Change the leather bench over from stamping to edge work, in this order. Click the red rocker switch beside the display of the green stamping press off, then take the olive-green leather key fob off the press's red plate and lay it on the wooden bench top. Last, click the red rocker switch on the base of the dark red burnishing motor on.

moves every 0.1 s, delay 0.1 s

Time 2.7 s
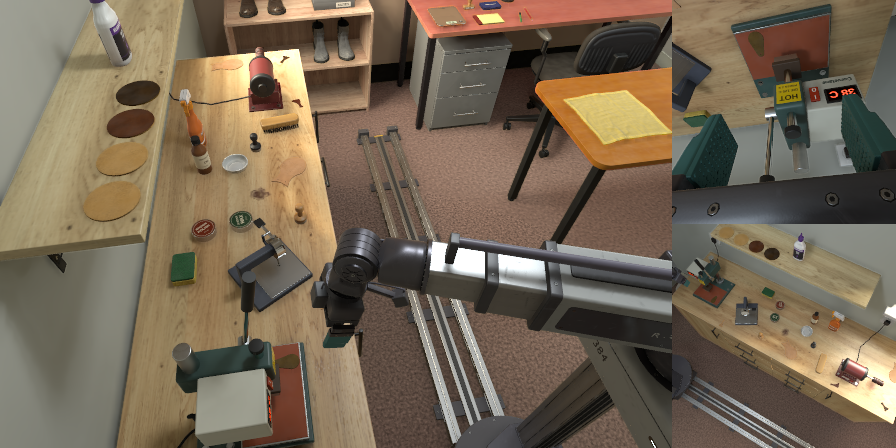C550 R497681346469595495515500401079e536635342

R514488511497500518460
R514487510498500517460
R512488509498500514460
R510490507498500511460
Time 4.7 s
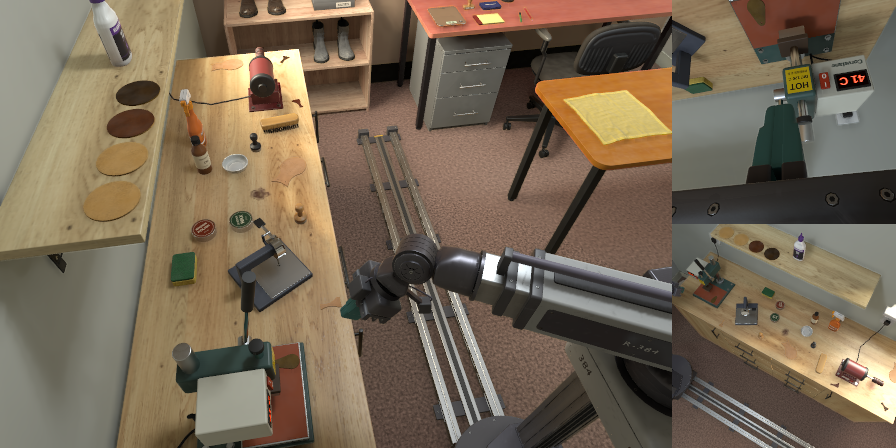C550 R504692351443582492514500401000e555652347

R500527500e500523500
R500528500e499523500
R500528500e499523500
R500528500e499523500
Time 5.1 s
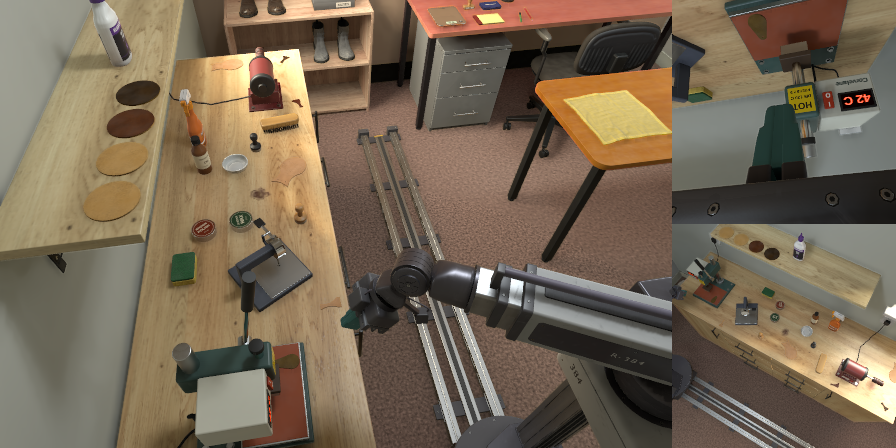C550 R504703351444582492514500401000e555663347

R500527500e500523500
R500527500e500523500
R500528500e499523500
R500527500e499523500
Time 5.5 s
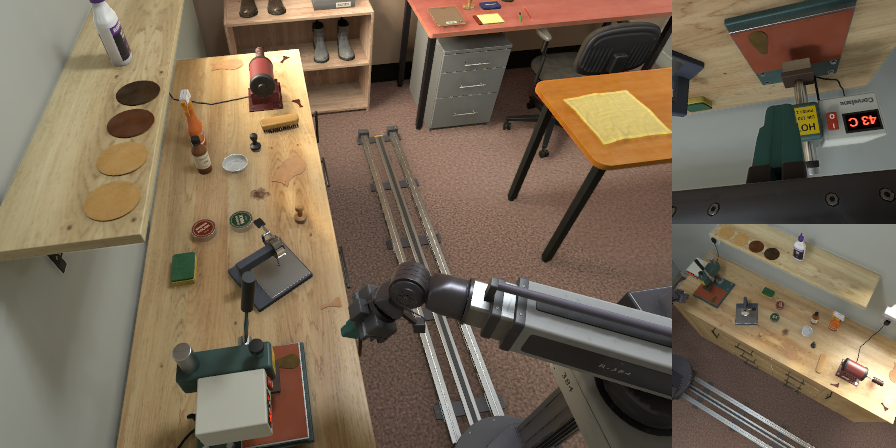C550 R504713351443582492514500401000e555673347

R500528500e500523500
R500527500e500523500
R500527500e500523500
R500525500e501523500
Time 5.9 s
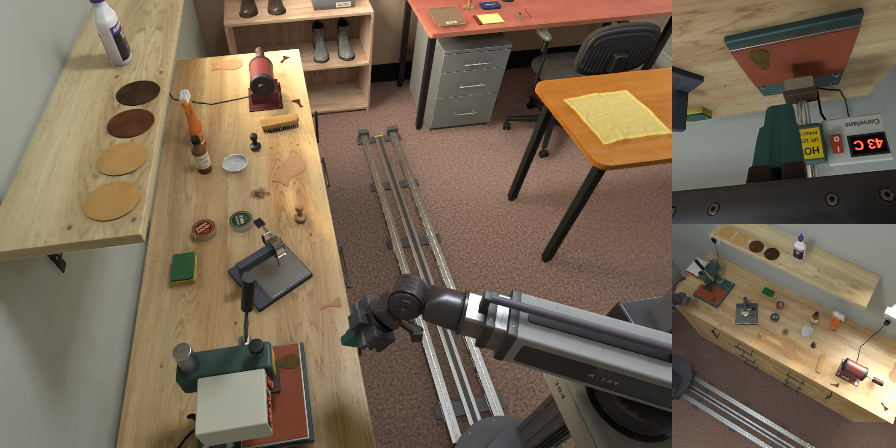C550 R504722351443582492514500401000e555682347

R500521500e503523501
R500515500e502517501
R500508500e501508500
R500502500
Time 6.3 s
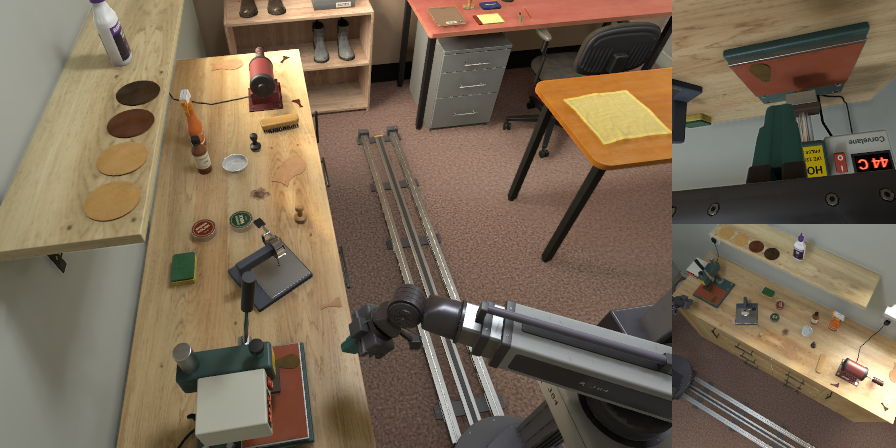C550 R504729351442581492514500401000e556690347

hold
hold
R492498495500500502500
R483497488500500503500
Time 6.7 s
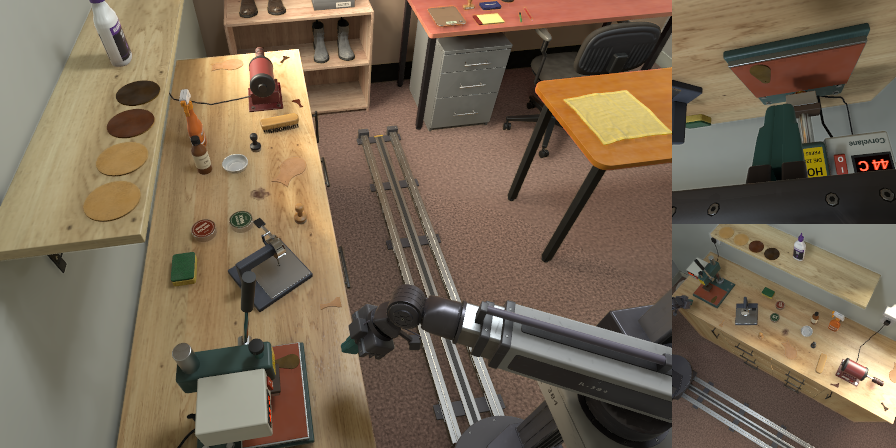C550 R503729351441581492514500401000e555689346

R474496482499500504500
R469495478499500504500
R464494475499500505500
R461493472499500506500
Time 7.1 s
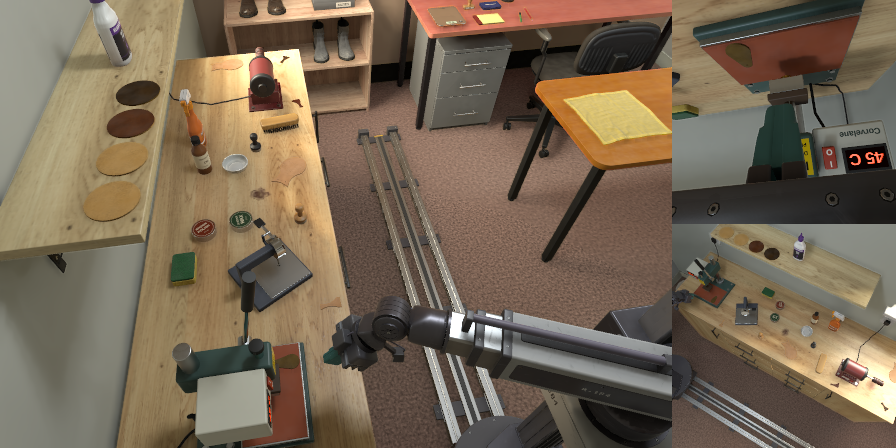C550 R491727342437577491514500401000e546689340

R462493473499500506500
R466494476499500506500
R471495482
R475496487499499503500
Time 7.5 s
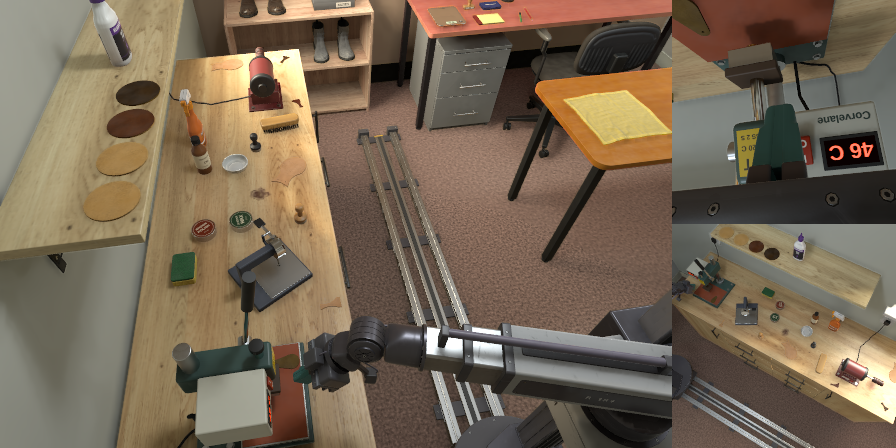C550 R476725332431572491514500401000e535690333

R479497492
R484500496500500501500
R487500498
R489500499
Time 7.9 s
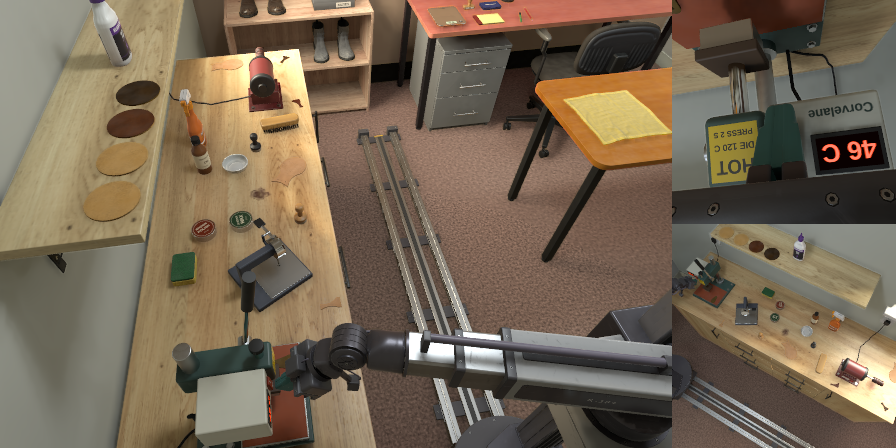C550 R469724330430571490514500401000e528690332

R493499499
hold
hold
R505499501
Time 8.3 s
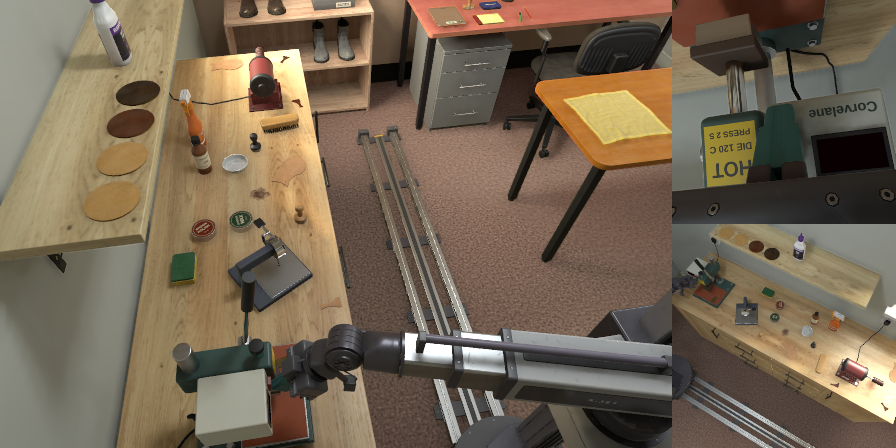C550 R468724330431571490514500401000e527690331

R515499504500500501540
R523498514500500501540
R523497525499500502540
R513496538499500503540
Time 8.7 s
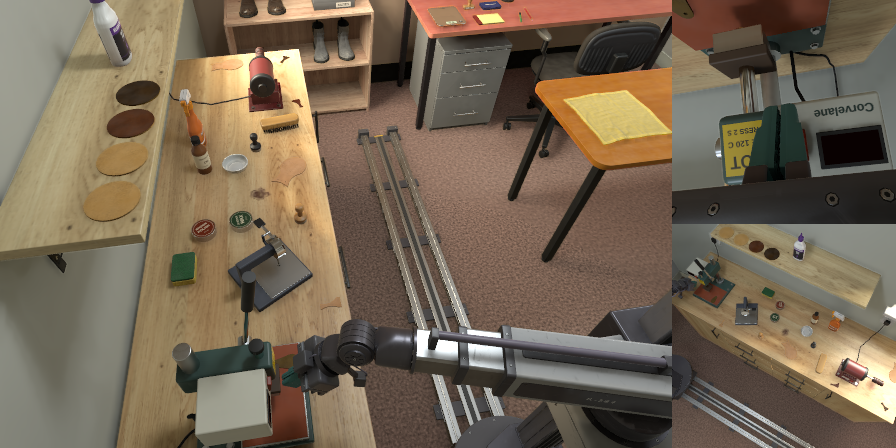C550 R476724335429570490514500401010e535690336

R503494546500500504538
R497494546500500505500
R496495540500500504500
R496496532499501503500
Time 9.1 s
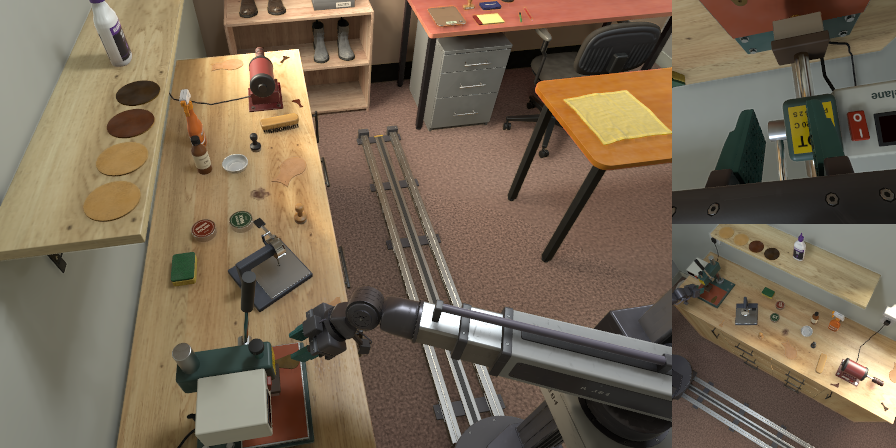C550 R476722353425565489514500401046e536690351

R497496524500501502500
R498498513
hold
R500500500
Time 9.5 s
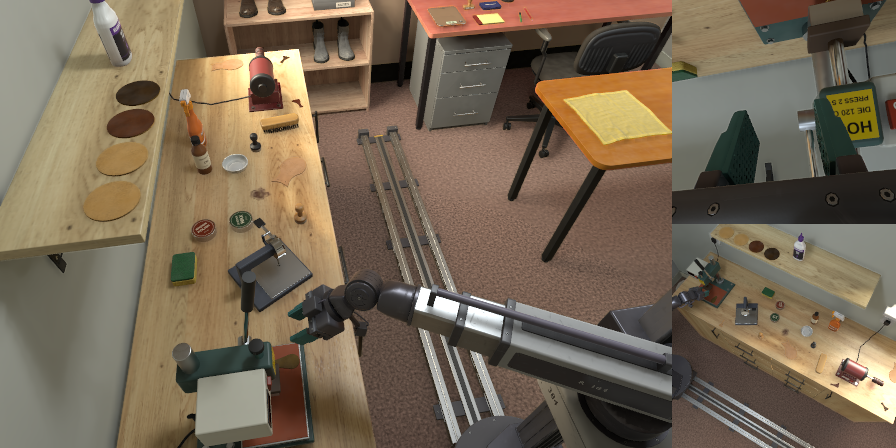C550 R475721360424564490514500401048e536689356

hold
hold
R500502500
R500506500e500507500
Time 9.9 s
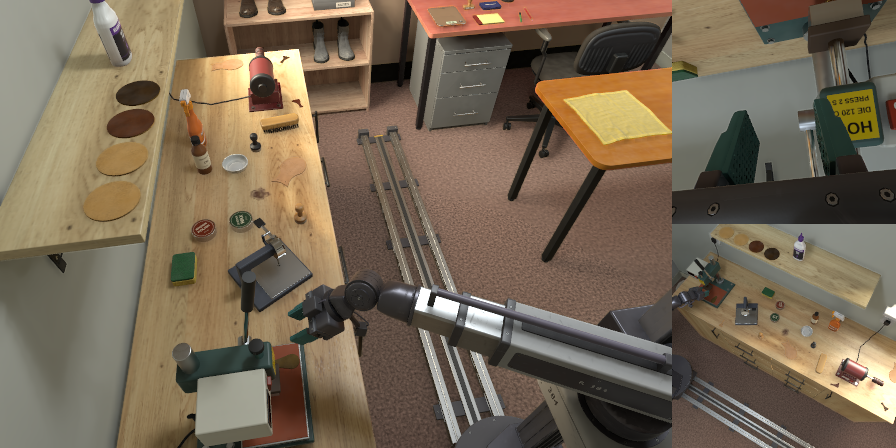C550 R475721360424564490514501401048e536690356

R500513500e500514500
R500520500e500519500
R500526500e499523500
R500529500e498524500
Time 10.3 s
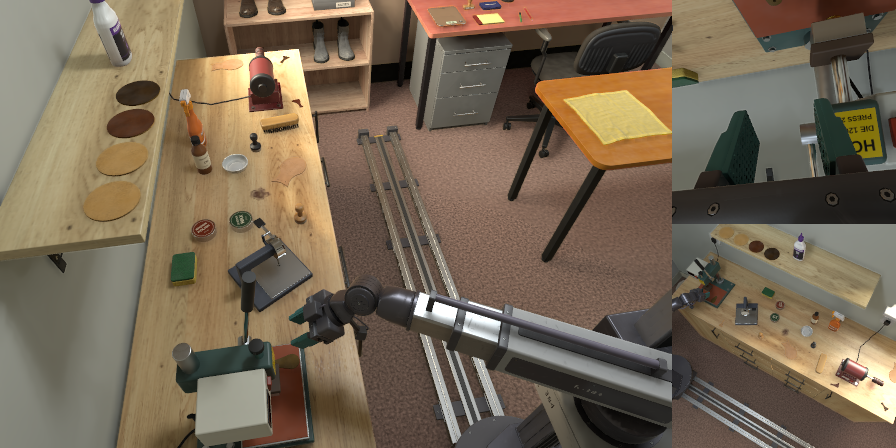C550 R475728360424564490514501401048e536697356

R500529500e498523500
R500528500499500502500e499523500
R500526500e500523500
R500527500e500523500
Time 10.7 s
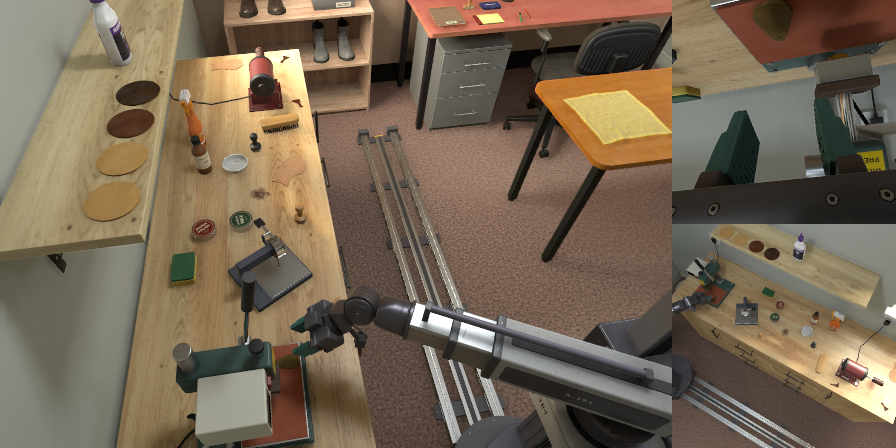C550 R475738360425565490514500401048e535707356

R500527500e499523500
R500527500e500523500
R500526500e500523500
R500527500e499523500
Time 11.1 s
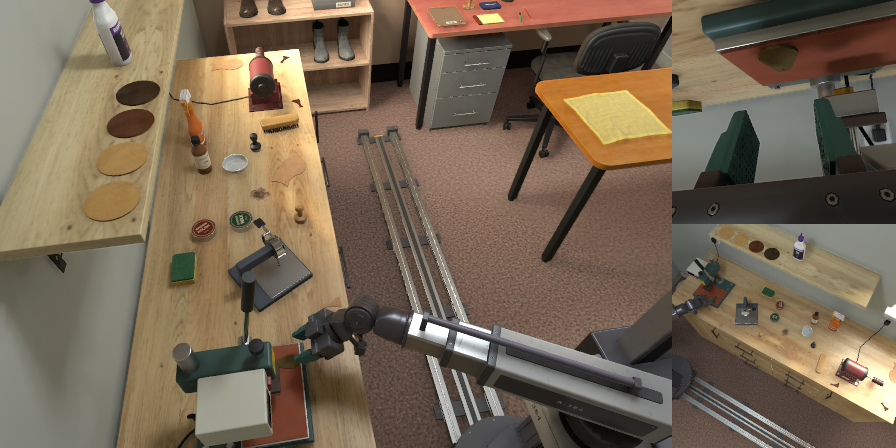C550 R475748360425565490514500401048e535717356

R500525500e500523500
R500521500e502523500
R500513500e502515500
R500505500
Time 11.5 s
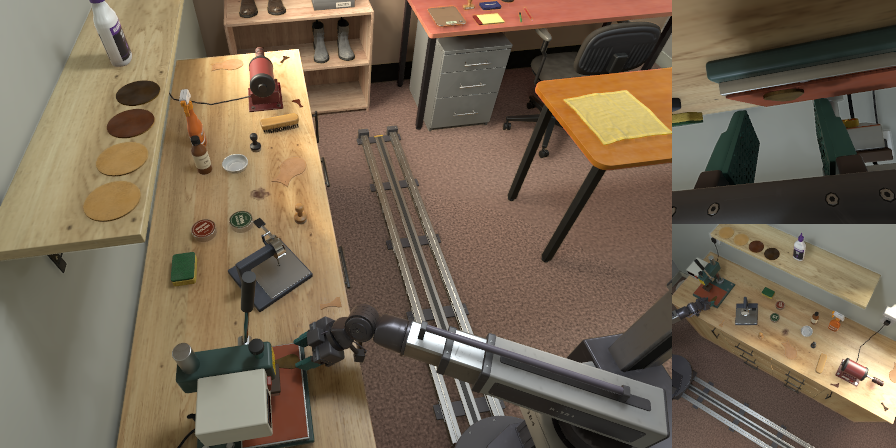C550 R475757360423564490514500401048e536726356

hold
hold
hold
R493501499
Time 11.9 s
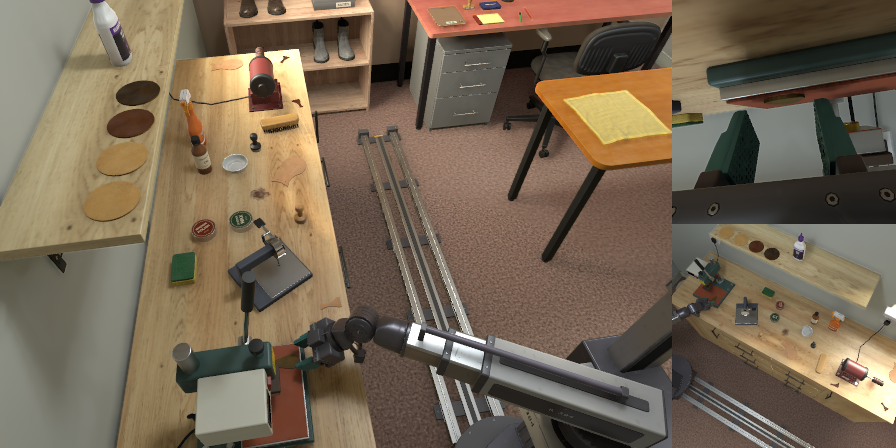C550 R475756360423563490514500401048e536726356

R485502498500500499500
R481502497500500498500
R483502497501500498500
R487502498501500498500
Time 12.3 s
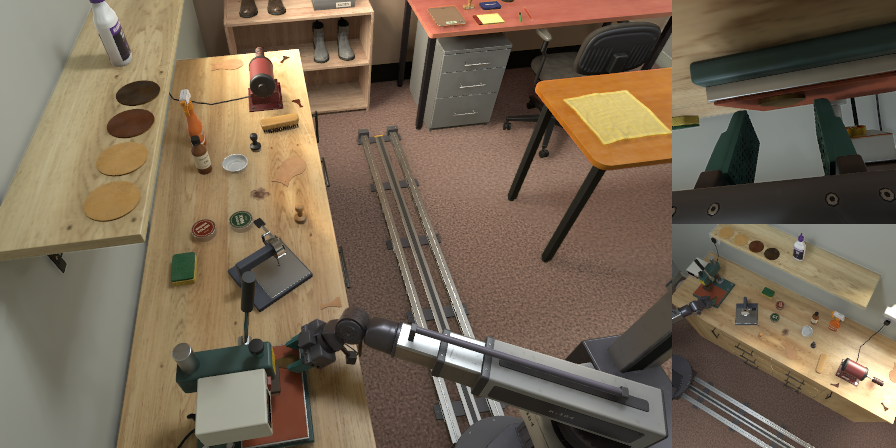C550 R469757359425565490514500401048e529725355

R491503499500500498500
R495503499500500498500
R497503499500500498500
hold
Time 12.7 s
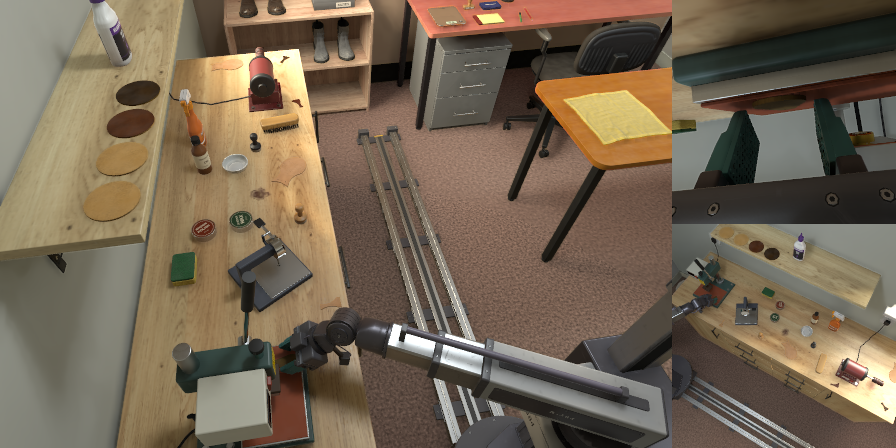C550 R466758358427567490514500401048e525725355

hold
hold
hold
R500500500500500500497
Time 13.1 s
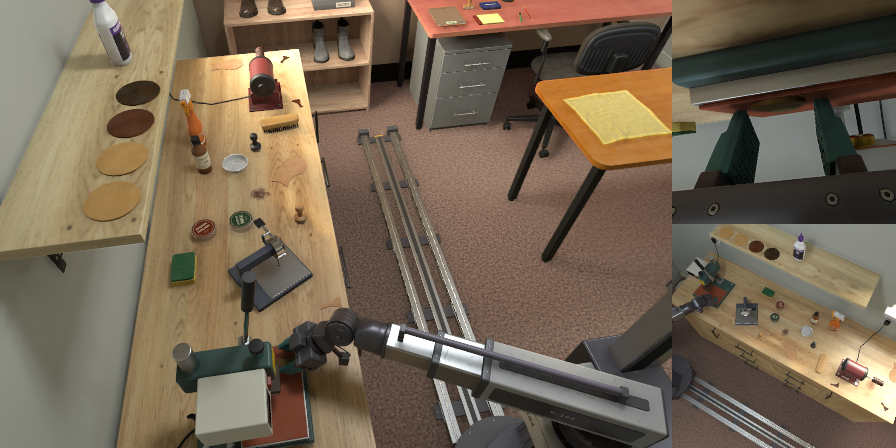C550 R466758358427568490514500401048e525725355

R500500500500500500496
hold
hold
R500500500500500500497
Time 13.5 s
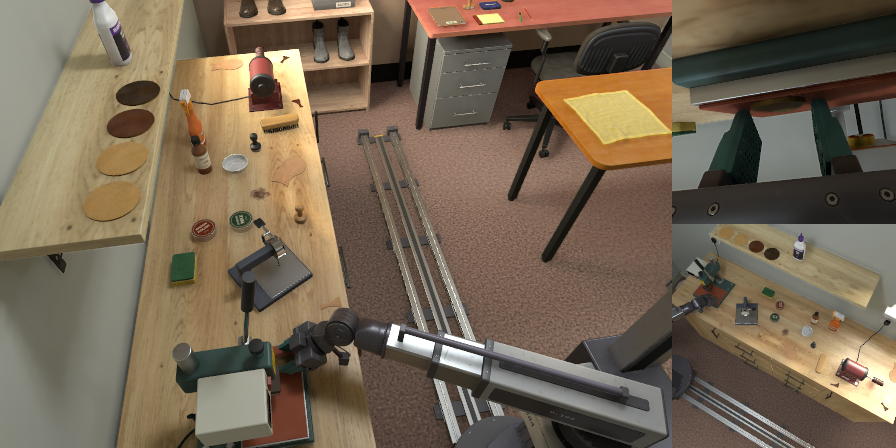C550 R466758358427568490514500401044e525725355

hold
R500500500500500500497
hold
R500500500500500500497
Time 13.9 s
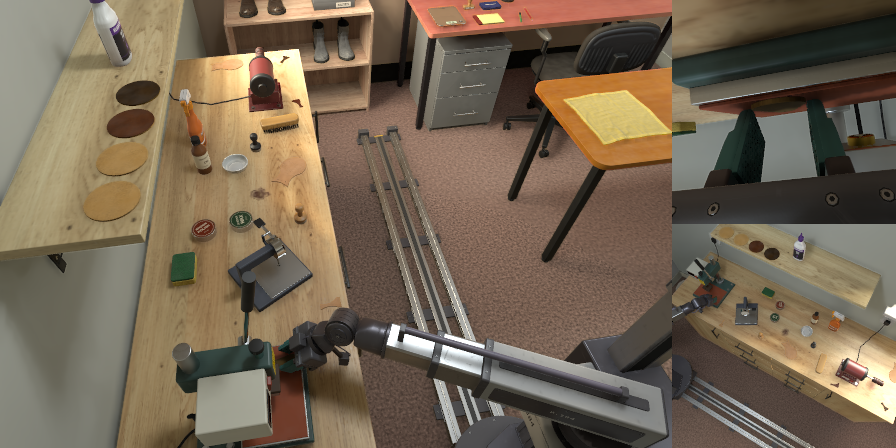C550 R466758358427568490514500401038e525725355

hold
hold
hold
hold
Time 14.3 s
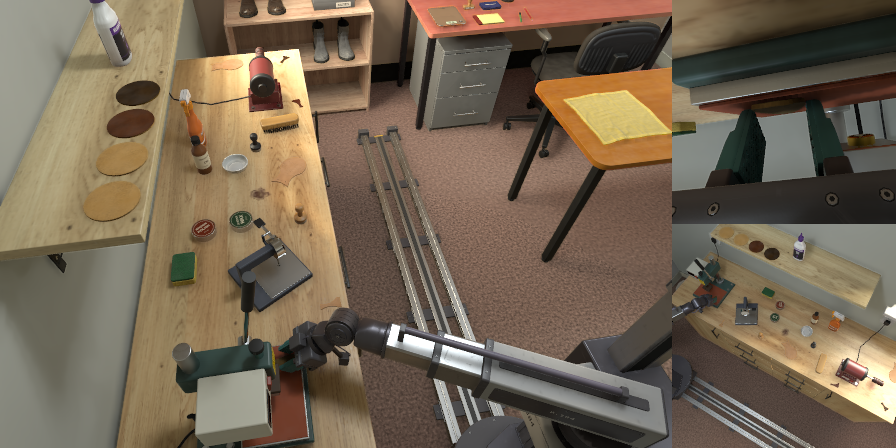C550 R466758358427568490514500401037e525725355

R502499501500500502500
R506497501500500503500
R511496502500500503500
R515495502499500503500
